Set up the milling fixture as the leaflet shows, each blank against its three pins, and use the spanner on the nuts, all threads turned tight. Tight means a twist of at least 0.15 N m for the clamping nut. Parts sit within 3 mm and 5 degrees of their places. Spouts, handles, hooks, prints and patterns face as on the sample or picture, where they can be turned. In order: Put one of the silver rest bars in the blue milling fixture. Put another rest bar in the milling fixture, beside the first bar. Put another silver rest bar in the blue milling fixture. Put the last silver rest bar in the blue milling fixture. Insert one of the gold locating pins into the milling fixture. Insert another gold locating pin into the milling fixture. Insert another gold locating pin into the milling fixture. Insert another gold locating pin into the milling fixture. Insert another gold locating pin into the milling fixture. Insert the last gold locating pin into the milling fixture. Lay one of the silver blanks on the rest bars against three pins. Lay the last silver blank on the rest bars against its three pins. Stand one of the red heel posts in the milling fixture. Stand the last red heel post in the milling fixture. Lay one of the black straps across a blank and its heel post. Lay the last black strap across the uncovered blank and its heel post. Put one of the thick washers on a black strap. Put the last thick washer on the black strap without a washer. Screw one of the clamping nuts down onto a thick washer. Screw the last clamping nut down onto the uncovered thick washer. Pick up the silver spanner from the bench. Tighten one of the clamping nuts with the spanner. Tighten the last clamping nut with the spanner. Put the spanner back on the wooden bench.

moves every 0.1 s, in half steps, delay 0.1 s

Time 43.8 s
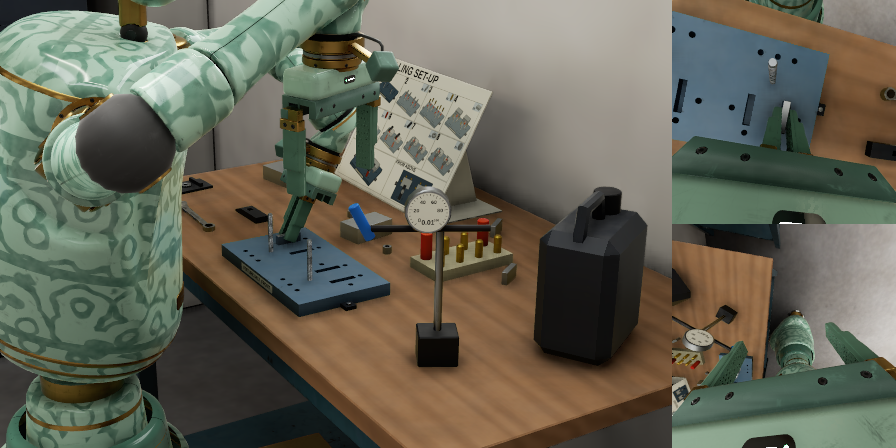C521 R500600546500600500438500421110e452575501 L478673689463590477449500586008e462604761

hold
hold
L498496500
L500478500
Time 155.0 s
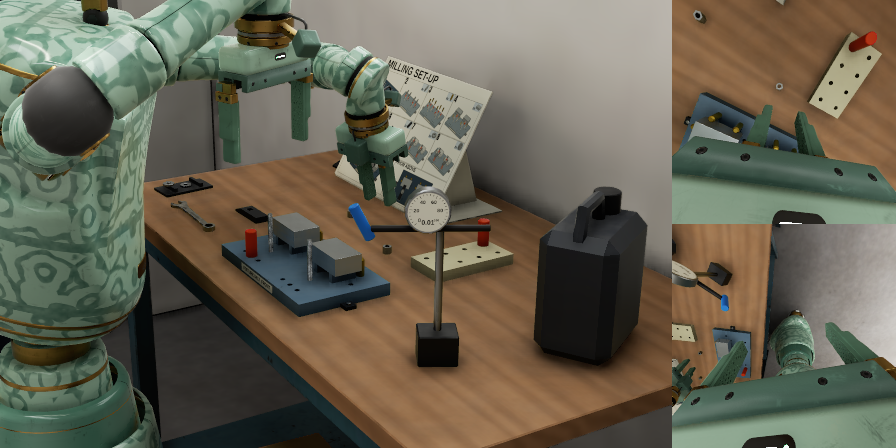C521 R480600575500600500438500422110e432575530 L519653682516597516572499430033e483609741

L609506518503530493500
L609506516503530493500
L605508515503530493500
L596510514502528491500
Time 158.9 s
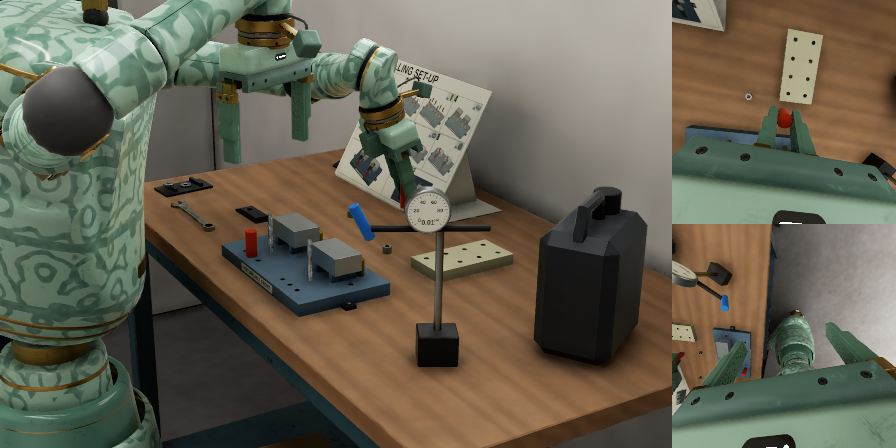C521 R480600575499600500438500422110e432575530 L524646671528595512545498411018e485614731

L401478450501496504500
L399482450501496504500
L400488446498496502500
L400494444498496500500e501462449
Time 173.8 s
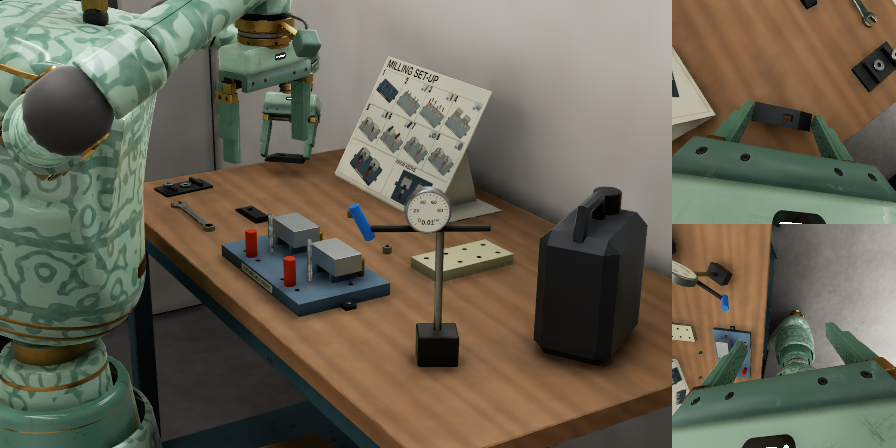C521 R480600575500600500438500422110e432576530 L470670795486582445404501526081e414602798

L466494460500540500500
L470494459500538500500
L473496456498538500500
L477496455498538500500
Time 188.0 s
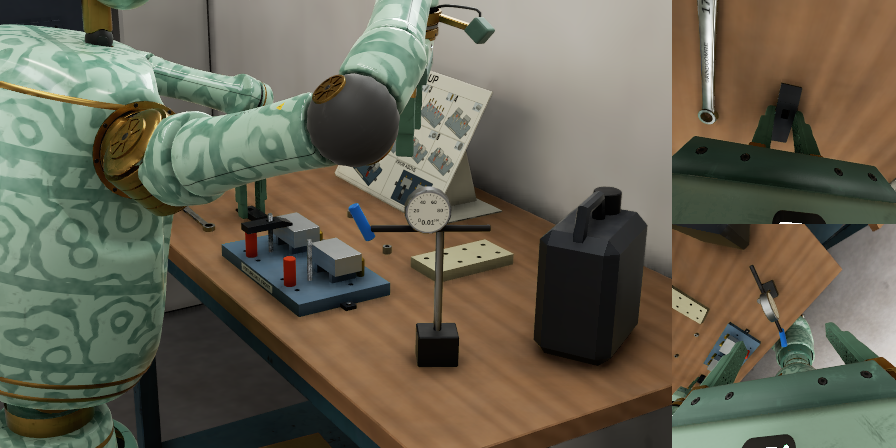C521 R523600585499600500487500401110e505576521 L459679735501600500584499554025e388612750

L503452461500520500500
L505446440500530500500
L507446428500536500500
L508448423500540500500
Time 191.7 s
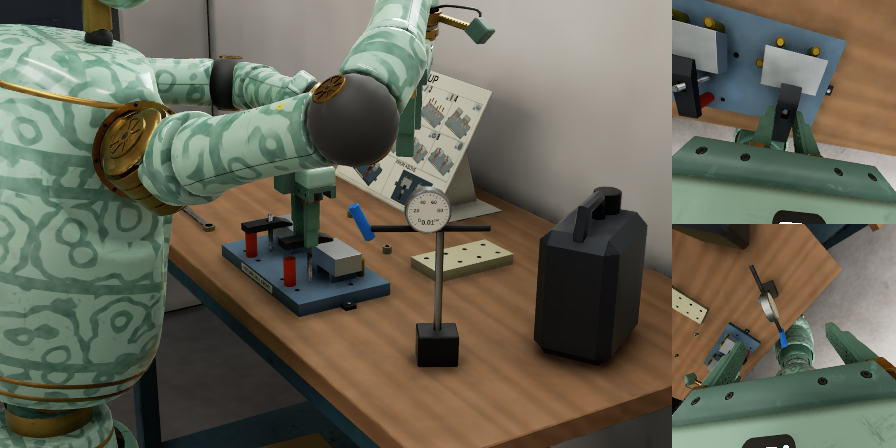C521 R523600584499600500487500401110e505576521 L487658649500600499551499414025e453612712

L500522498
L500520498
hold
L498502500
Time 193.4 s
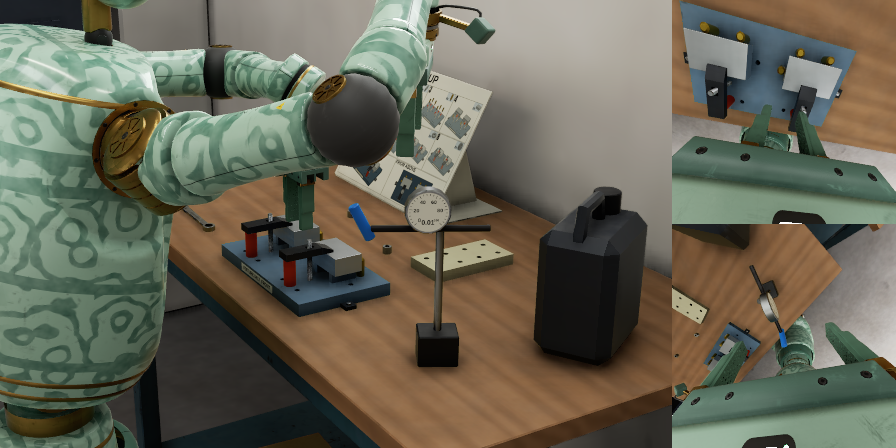C521 R523600584499600500487500401110e505576521 L483653658501600499552499414035e449609719

L453492605500498502500e419498578
L453492605500498502507e412500574
L451494605500498500500
L448496603500496500500
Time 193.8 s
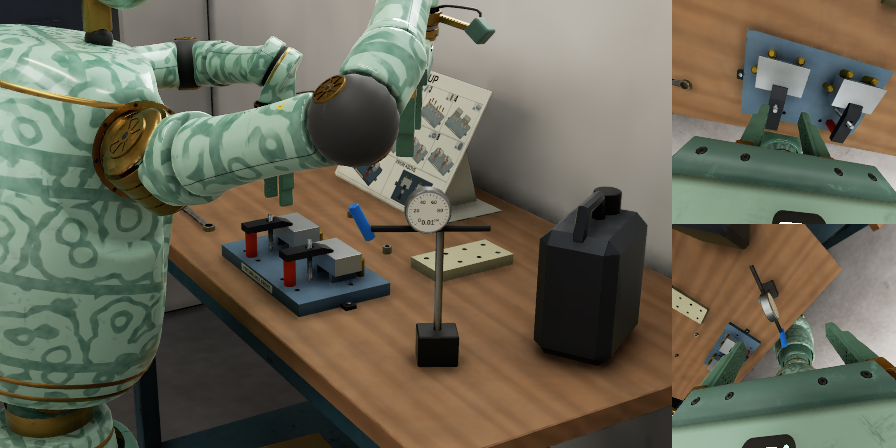C521 R523600584499600500487500401110e505576521 L474651680501600499553498415042e432609735

L446498604
L446500602502498502500
L446502600502498502500
L444504600500498502500
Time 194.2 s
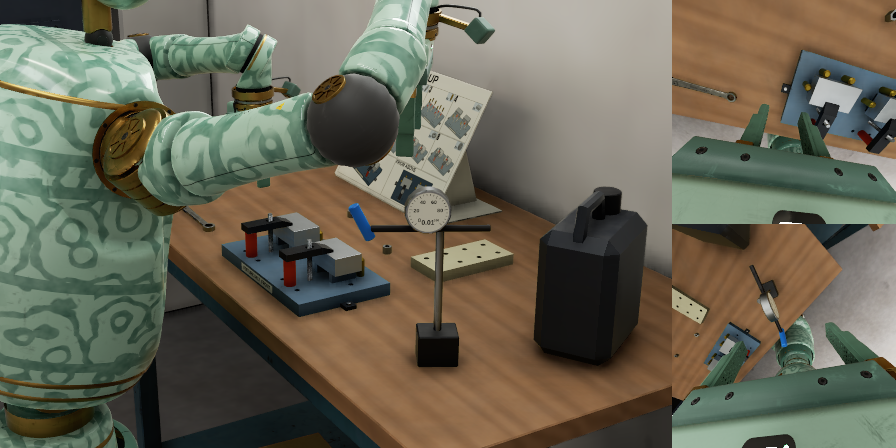C521 R523600584499600500487500401110e505576521 L463651702501600499554499416042e410609746

L442506601500498502500
L441508599
L441510597502498500500
L441514597500496500500
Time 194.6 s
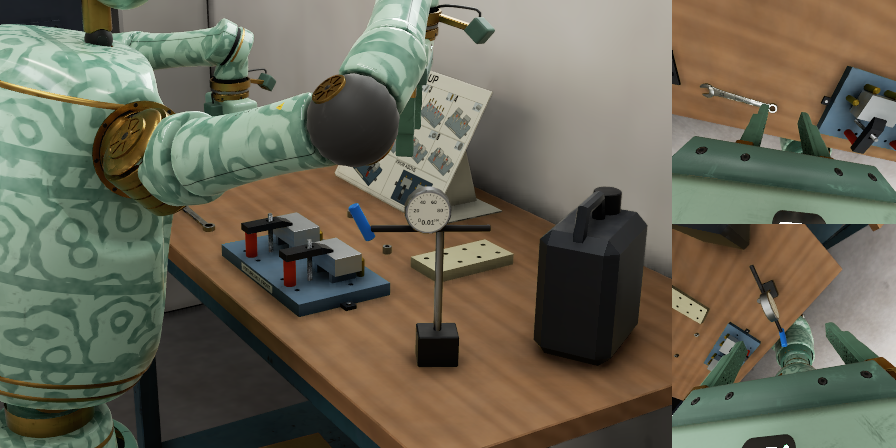C521 R523600584499600500487500401110e505576521 L451653723501600499555499417042e387609750

L439518597
L441520595
L441520595502498500500
L443522594
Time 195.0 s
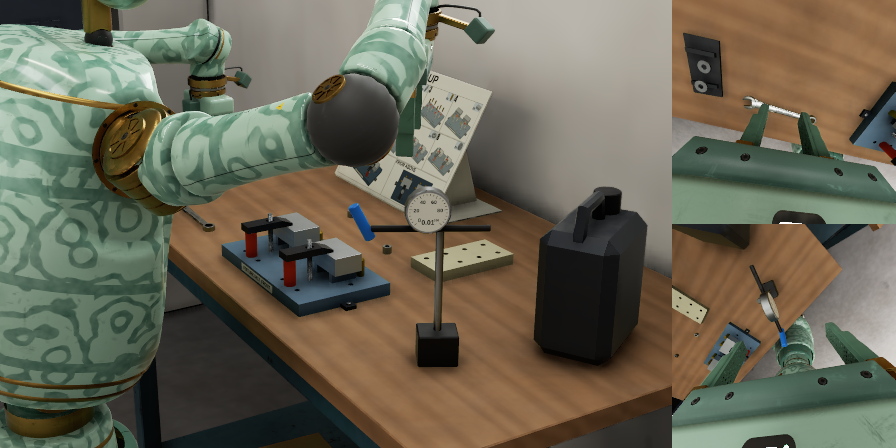C521 R523600584499600500487500401110e505576521 L439656743501600499557498418042e368607748

L443526594502498500500
L444530594502498500500
L448532591502498500500
L458532577
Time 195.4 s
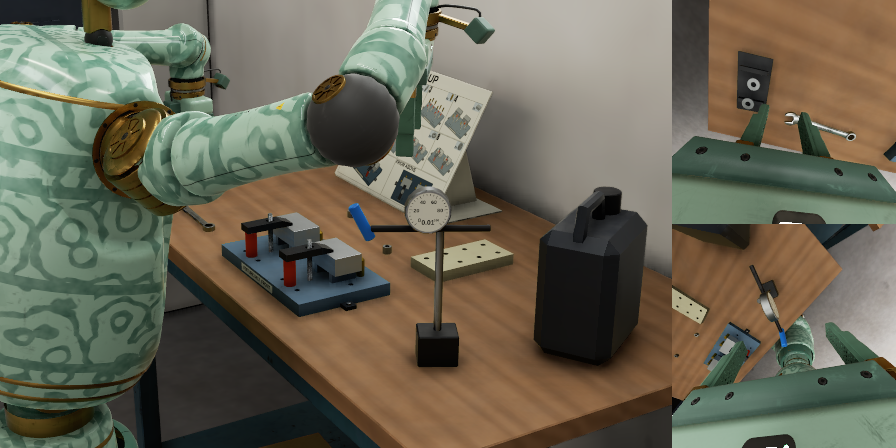C521 R523600584499600500487500401110e505576521 L427662763501600499558499419042e357604745

L470532555502498502500
L483524530
L494510511500500500500
hold
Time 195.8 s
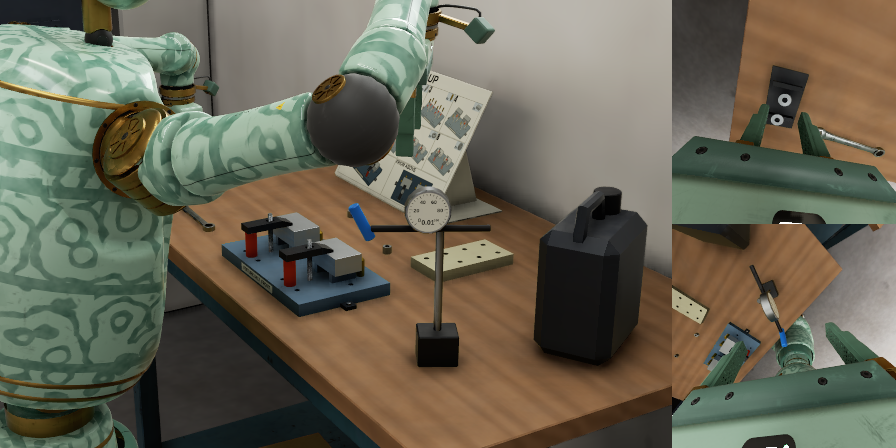C521 R523600585499600500487500401110e505576521 L422668773501600500559499420042e355603744

hold
hold
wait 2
L502500500
hold
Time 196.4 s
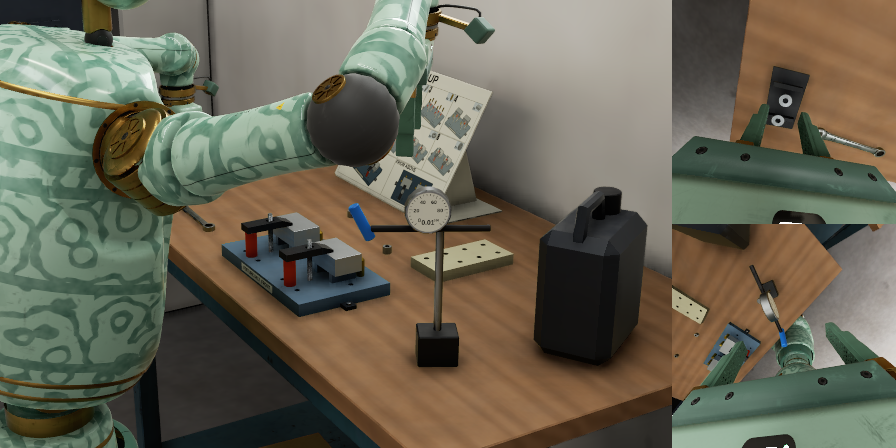C521 R523600584499600500487500401110e505576521 L422668774501600500559499419042e355604744

hold
hold
L502510500
L504522501502500500500
L505532503
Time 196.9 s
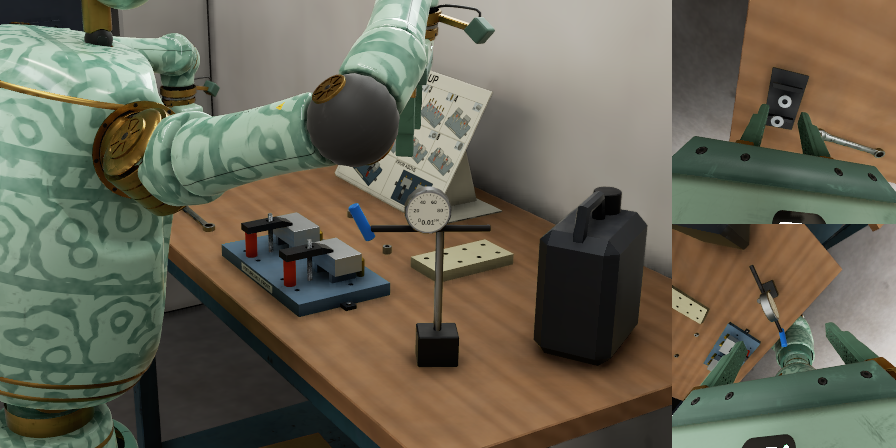C521 R523600584499600500487500401110e505576521 L422669774501600500559499419042e356604744

L503534504
L502532500
L500528498
hold
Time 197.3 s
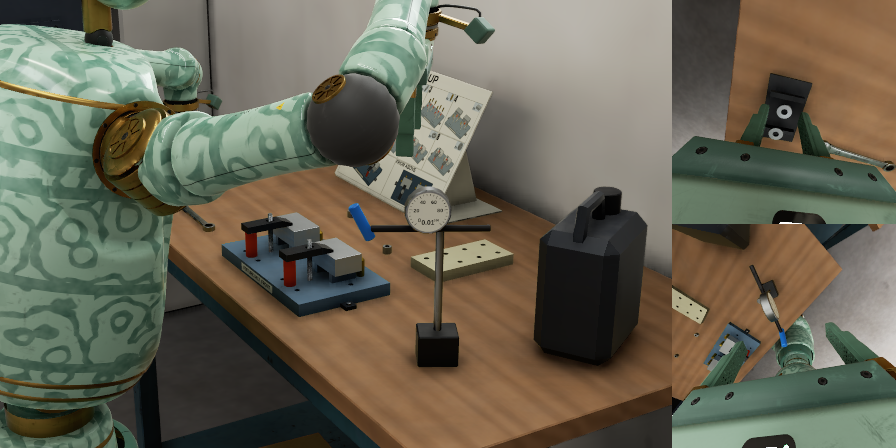C521 R523600585499600500487500401110e505576521 L423676774501600500559500419042e358606745

L498504500
L498500500502500500475
hold
hold
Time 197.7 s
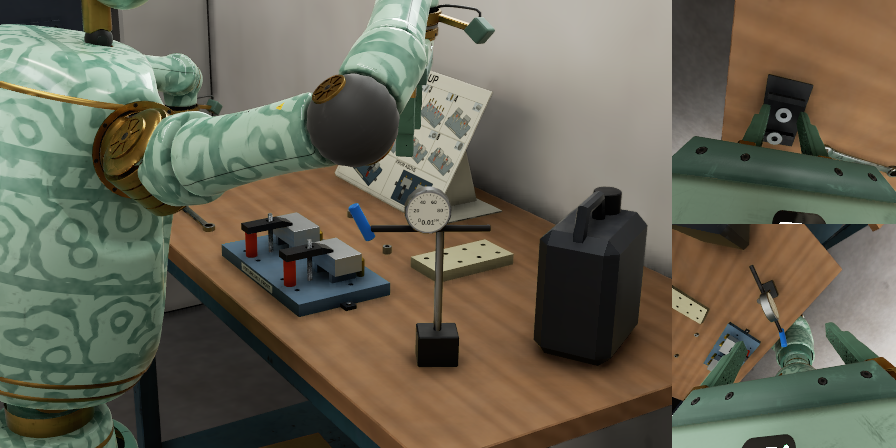C521 R523600584499600500487500401110e505576521 L423678774501600501559500419024e358606745

hold
L500500500
L500500500500500500494
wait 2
L507486493
L517470483
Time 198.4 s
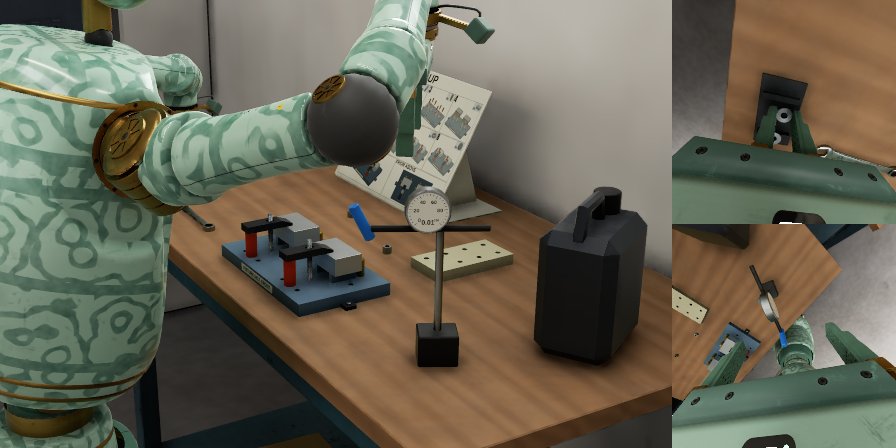C521 R523600584499600500487500401110e505576521 L423678774501600501559500419021e358606745

L537462456
L556462432
L568462418498502500500
L567460414
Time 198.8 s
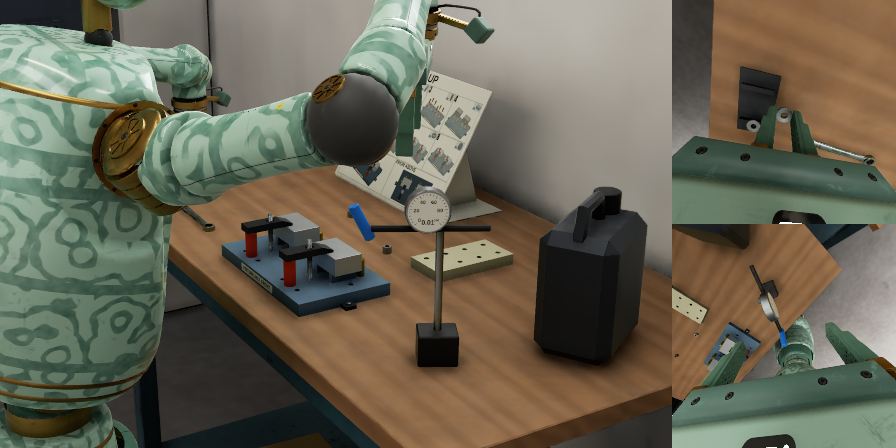C521 R523600584499600500487500401110e505576521 L430671766501600501559500419021e360607745

L563462411498502500500
L561460411500502500500
L556460408500502500500e559506511
L553462404500502500500e565500510
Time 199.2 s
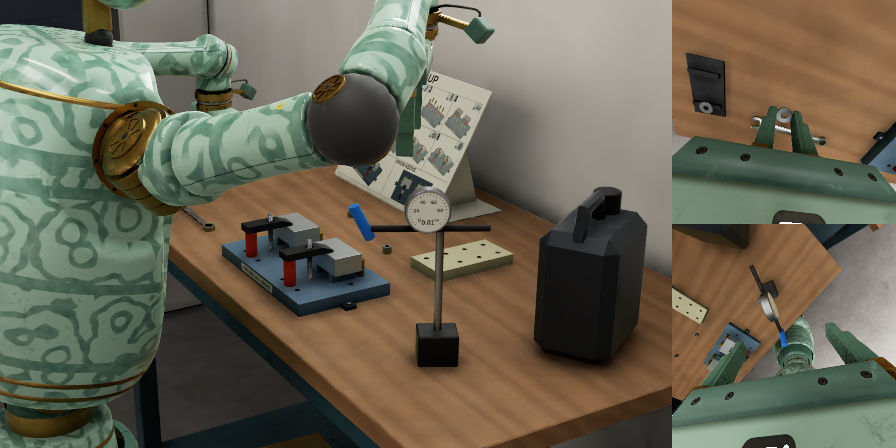C521 R523600584499600500487500401110e505576521 L444663747501600501558500419021e370611748

L549466401498502500500
L546470400498502500500
L544476398
L543480396500502498500
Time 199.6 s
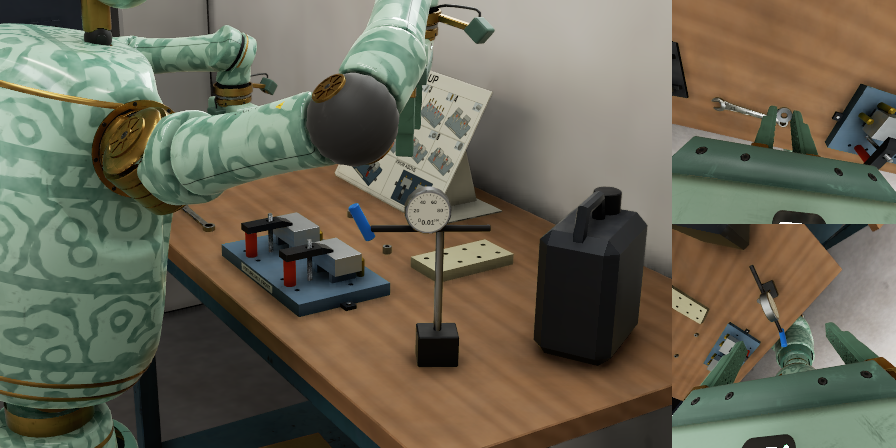C521 R523600584499600500487500401110e505575521 L454656727501600501557500418021e386611750

L543484396500504498500
L543486396
L545490396498502500500
L547494395498502500500
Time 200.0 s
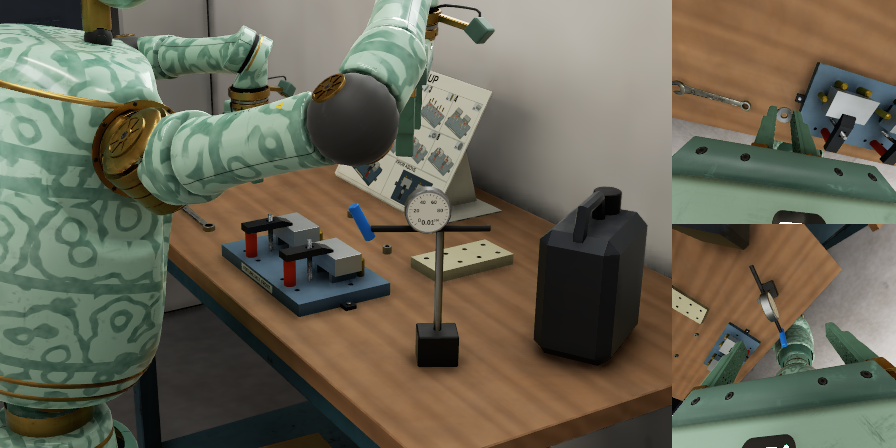C521 R523600584499600500487500401110e505575521 L463652705502600501555500416021e406610747

L547496395
L548498397500502498500
L548500397
L550502397500502498500
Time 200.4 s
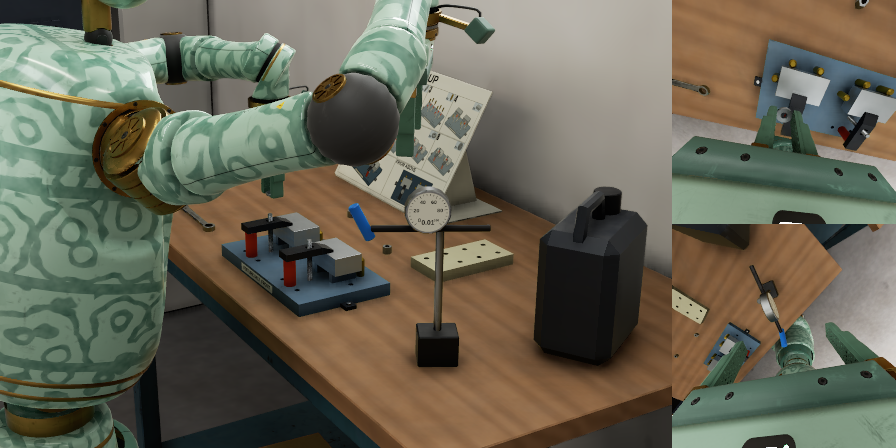C521 R523600584499600500487500401110e505575521 L473652683501600501554500416021e428607738

L550504399
L549506403498504498500e575508423
L542508419e558514432
L535508436e542512443
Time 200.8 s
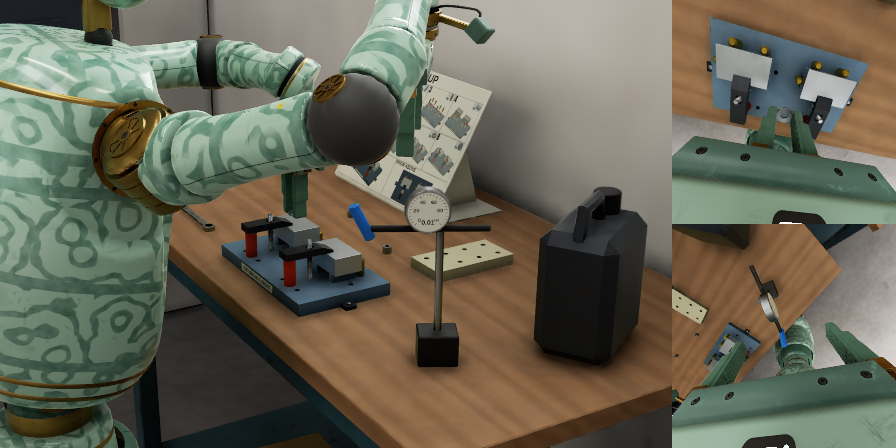C521 R523600584499600500487500401110e505575521 L484652662501600501552501415021e446606723

L524508455e527510458
L516510468
L509508484
hold
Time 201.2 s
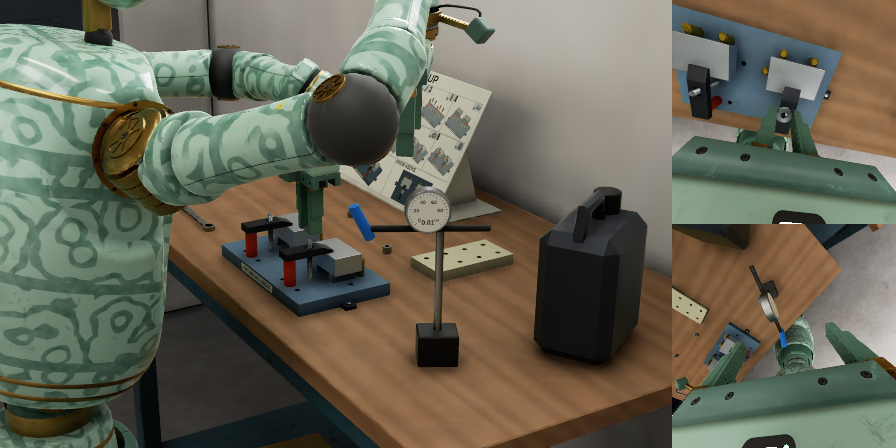C521 R523600584499600500487500401110e505575521 L489654651501600501552500414021e453608713

hold
hold
hold
hold
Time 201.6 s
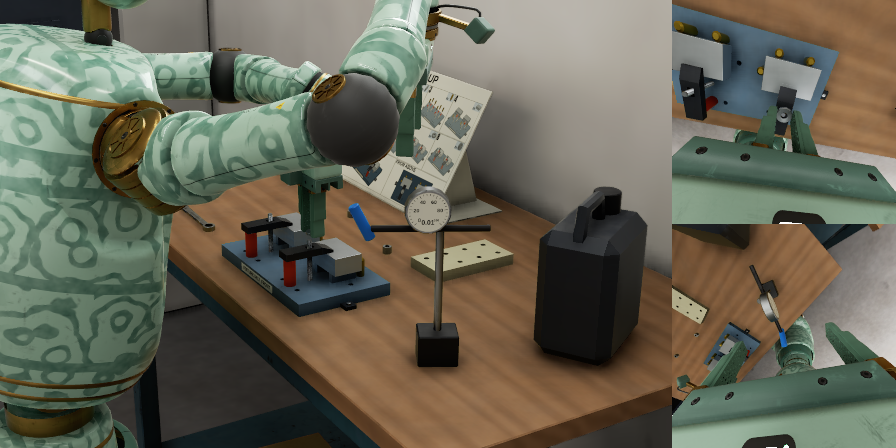C521 R523600584499600500487500401110e505576521 L490655650501600500552499414021e453609712

L498498502
hold
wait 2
L495504497
L491510494
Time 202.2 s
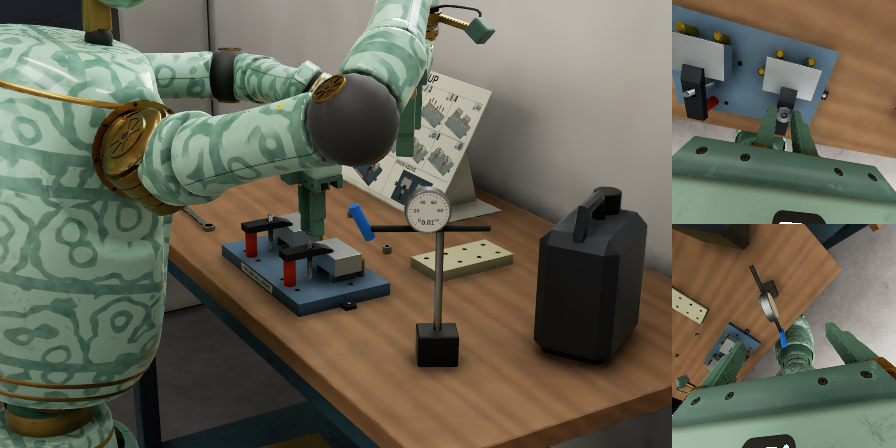C521 R523600584499600500487500401110e505576521 L490655651501600500552499414021e453609713

L491512496
L495510497
L498508498
L498508498
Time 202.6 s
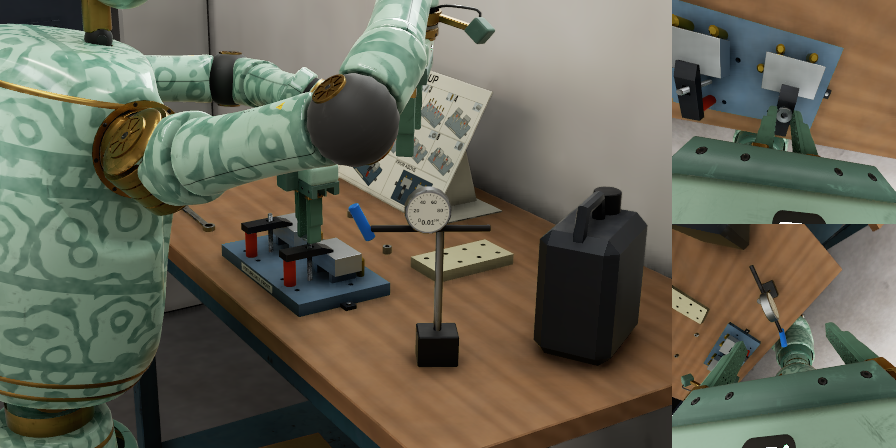C521 R523600584499600500487500401110e505576521 L489657650501600500552499414021e453610713

L498512500
L498514500
hold
L498502500
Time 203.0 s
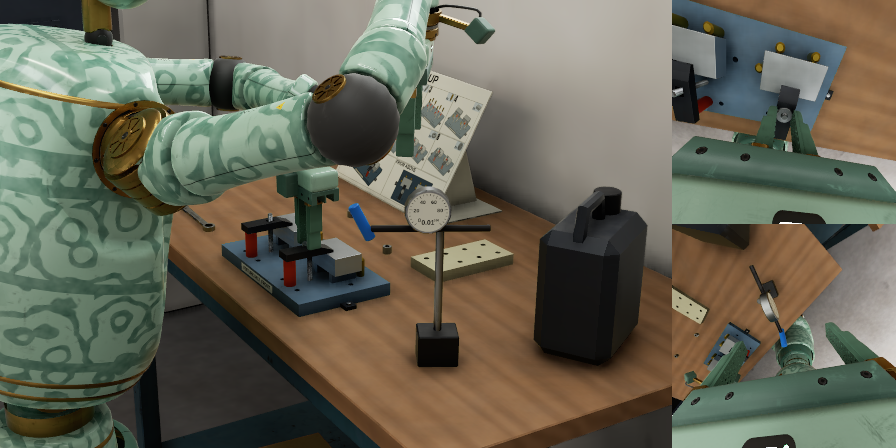C521 R523600584499600500487500401110e505576521 L488660650501600500552499414021e453612713

hold
hold
L500500500500500500511
hold
hold
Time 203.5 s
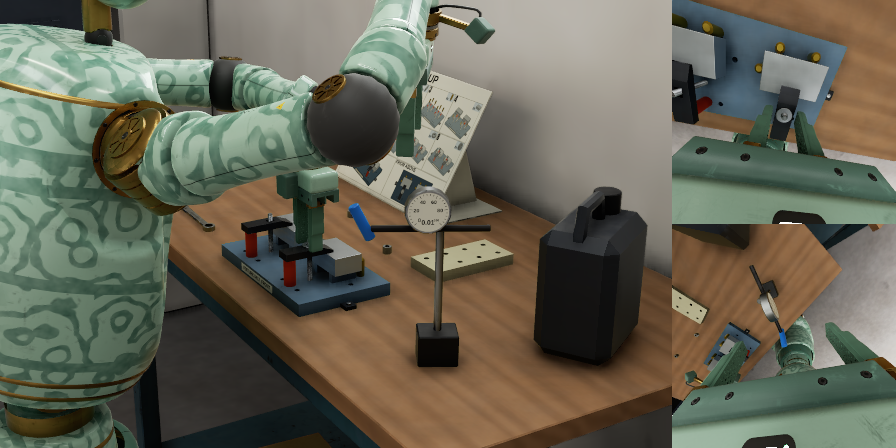C521 R523600584499600500487500401110e505576521 L489660650501600500552499414032e452613713

L498498500
L498486500
L498468502
L488460521500496500500
L470470555500488500500
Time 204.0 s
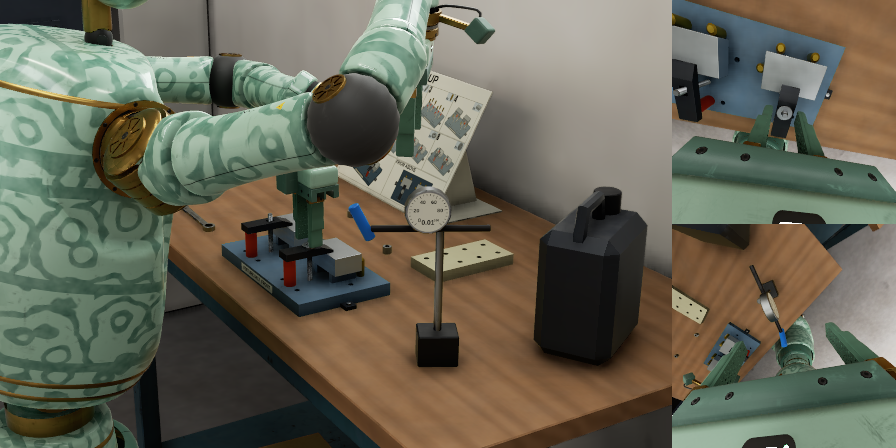C521 R523600584499600500487500401110e505576521 L488657650502600500552499414032e453610713

L455480584500480502500
L447486597500474502500e430488582
L445490598500468502500
L443492596500466502500
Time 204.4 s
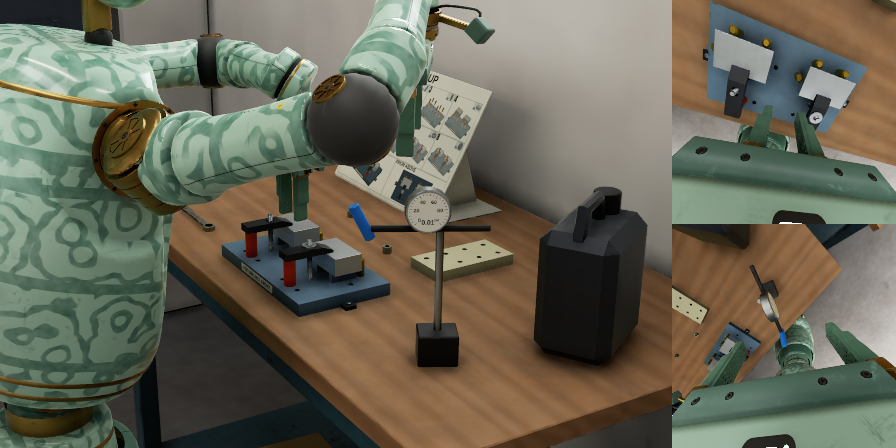C521 R523600585499600500487500401110e505576521 L480652665502600500562499422032e443605727

L443492596500466500511
L443494596500468500500
L441496595500466502500
L441496595500466502500
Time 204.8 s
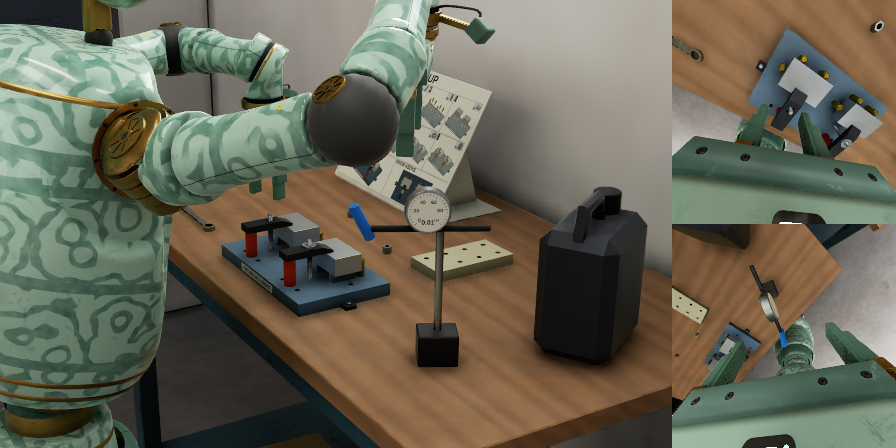C521 R523600584499600500487500401110e505576521 L469651685502600500579499439043e423603741

L438500593500466502500
L438502593500468502500
L436504593500468502500
L436508593500466502500
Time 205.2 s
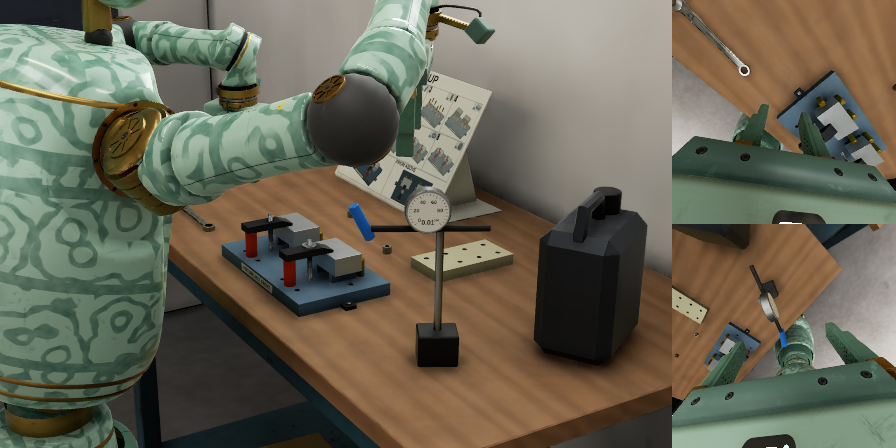C521 R523600584499600500487500401110e505576521 L456651705501600500592499460043e399602749

L436510591500466502500
L436512591500466502500
L436516591502468500500
L435518590502468500500
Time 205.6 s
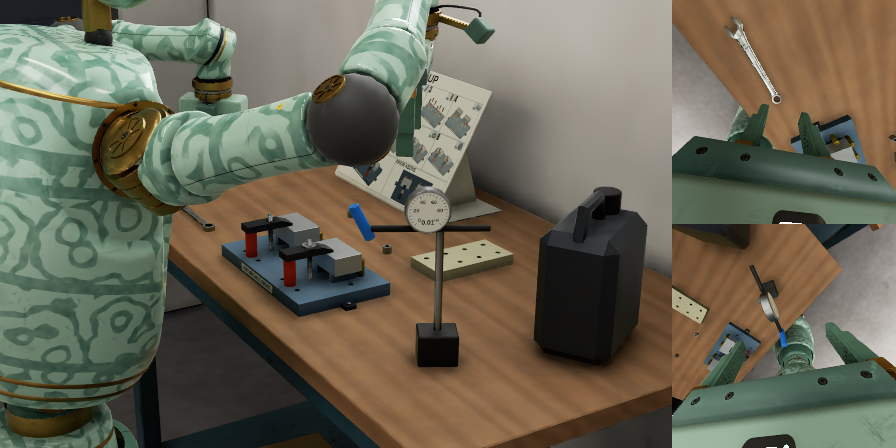C521 R523600584499600500487500401110e505576521 L443653724501600499599499483043e375603749

L435520590500466502500
L437522589500466502500
L440524591502468500500
L439526589502468500500
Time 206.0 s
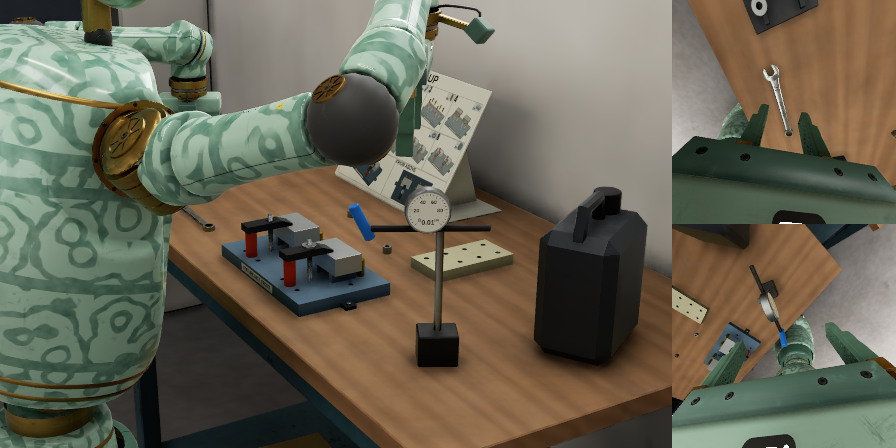C521 R523600584499600500487500401110e505576521 L430657743501600500600500507043e357602745

L441528586500468502500
L447530583500470502500
L456532571502476500500
L469530553502486500500
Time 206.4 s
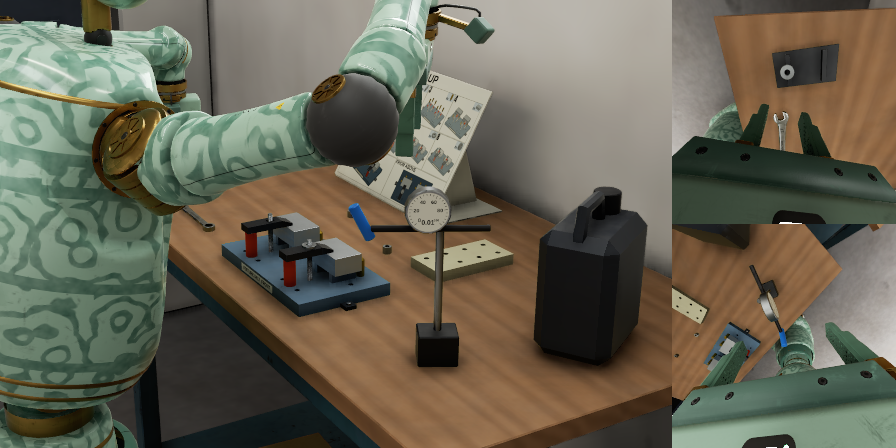C521 R523600584499600500487500401110e505576521 L418663762500600499595500530043e349601741

L481522530502494500500
hold
hold
hold
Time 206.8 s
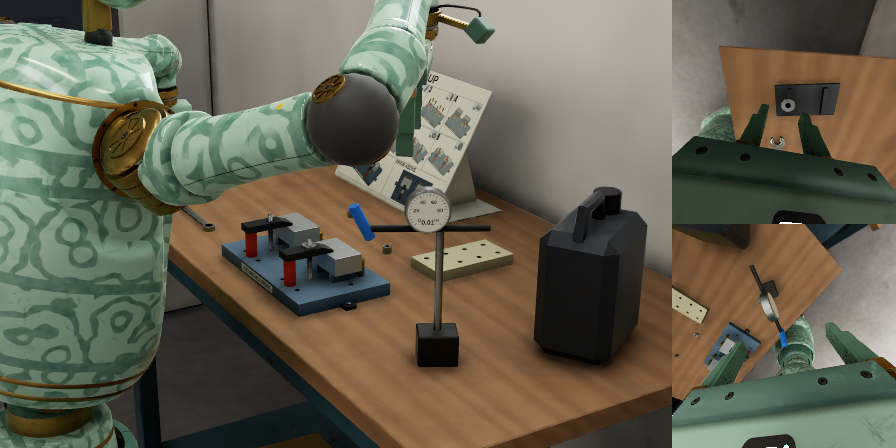C521 R523600585499600500487500401110e505576521 L414668770501600500593500536043e348600740

hold
hold
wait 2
L504516501
L507532505
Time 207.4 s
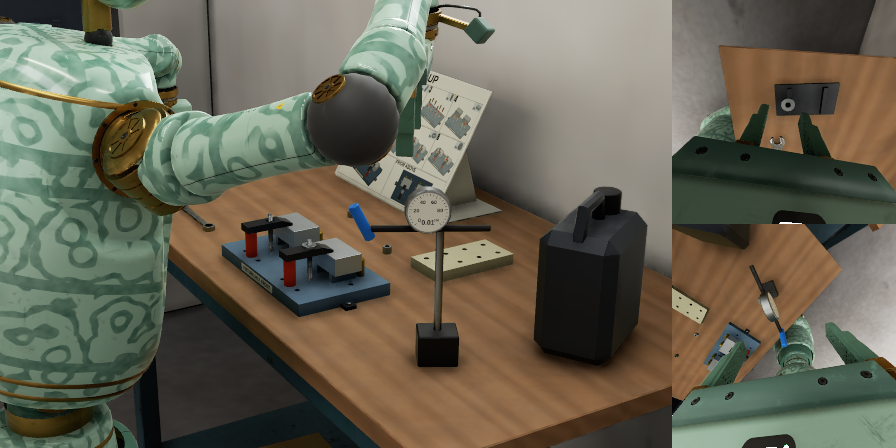C521 R523600584499600500487500401110e505576521 L414668769501600500593499536043e348600740

L505538507
L503534504502500500500
L500520500
L500506500
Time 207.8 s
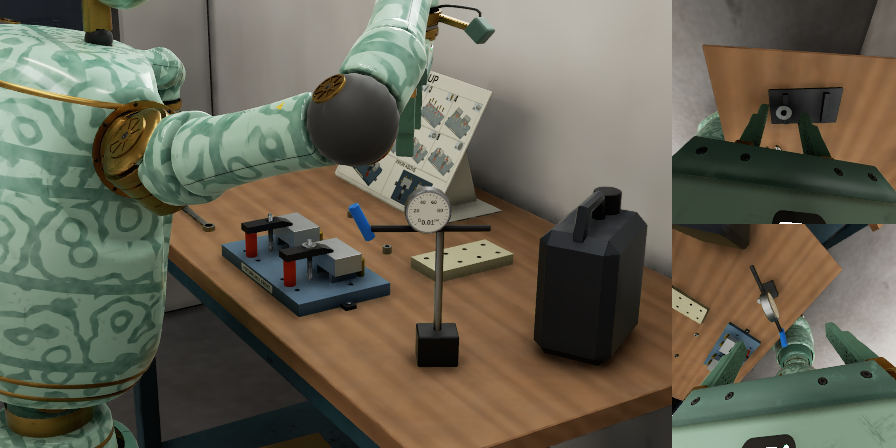C521 R523600585499600500487500401110e505576521 L415675770500600501593499536043e351602742

L500500500
L500500500500500500474
hold
hold
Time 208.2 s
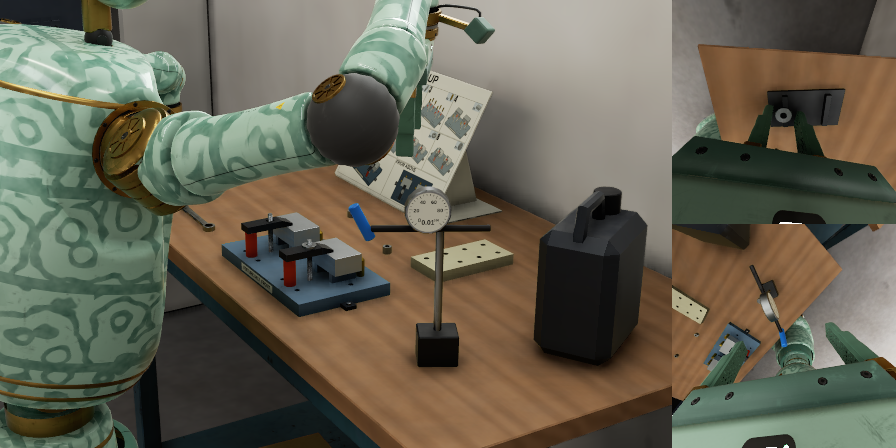C521 R523600584499600500487500401110e505576521 L415676771501600501593499536020e351602742

hold
hold
L500498498500500500496
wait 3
L505484493
L512470479500504500500
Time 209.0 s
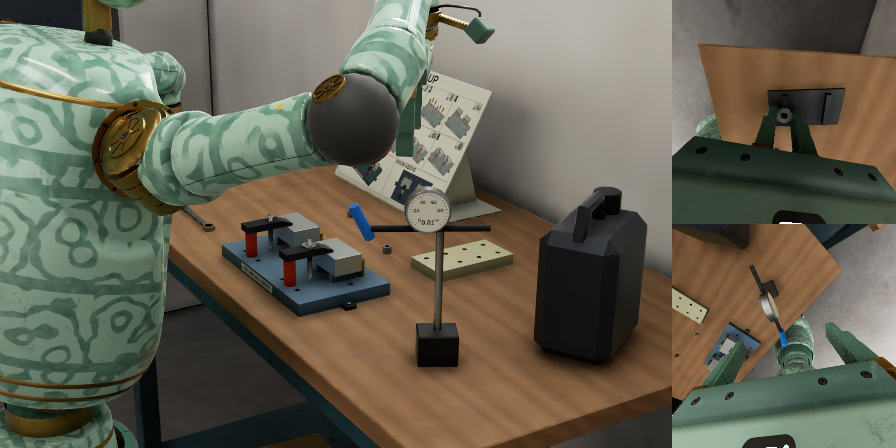C521 R523600585499600500487500401110e505576521 L415676770500600501593499536020e351602742

L532466451500514500500
L551468425500522500500
L563468413500528500500
L564468409498528500500
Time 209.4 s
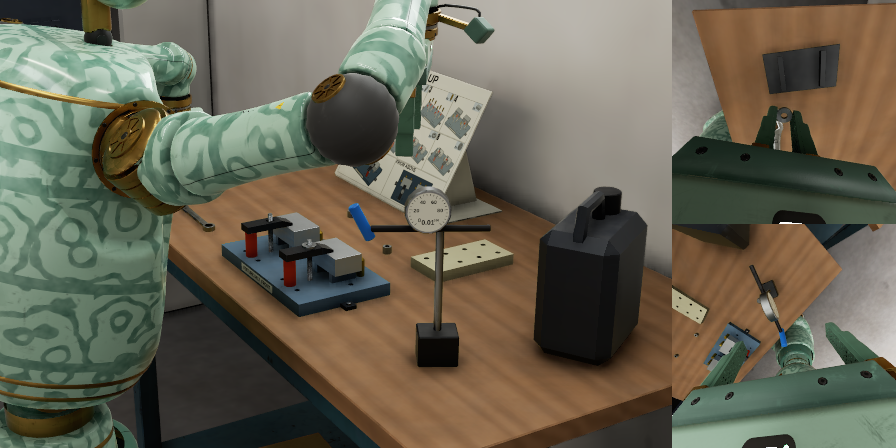C521 R523600584499600500487500401110e505576521 L423669759501600502597499525020e352602742

L564470409498528500500
L562470407498528500500e557508522
L560472407500528500500e571502521
L559474405500528500500
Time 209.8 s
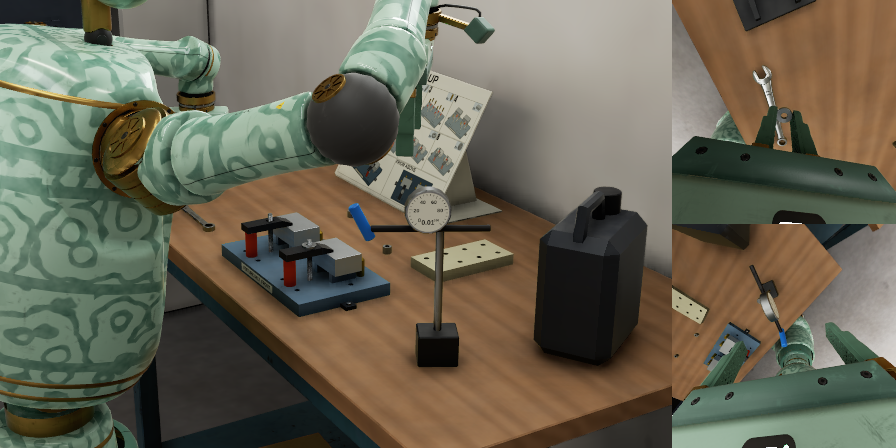C521 R523600585499600500487500401110e505575521 L436662739501600501600499505020e362604746

L559478403498530500500
L559480403498530500500
L557482404500528498500
L557484402500528498500
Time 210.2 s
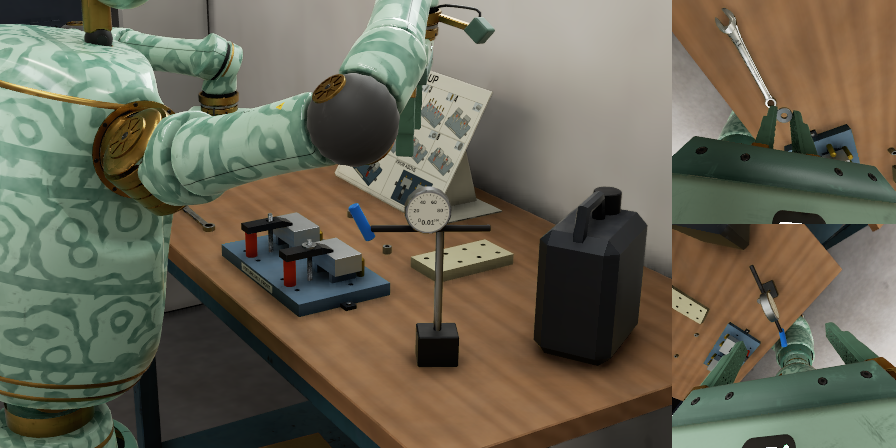C521 R523600585499600500487500401110e505576521 L449658719500600501599500483020e381605750

L557486402500528500500
L557488402498528500500
L557488404498528498500
L556490406500526498500
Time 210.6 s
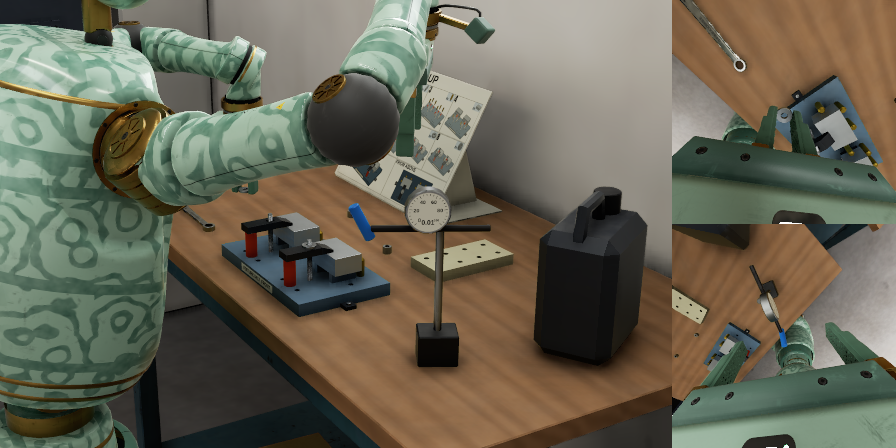C521 R523600584499600500487500401110e505576521 L461655698501600501593500464020e405604748

L548494418500520500500
L538496434500514500500
L528502454
L518504468
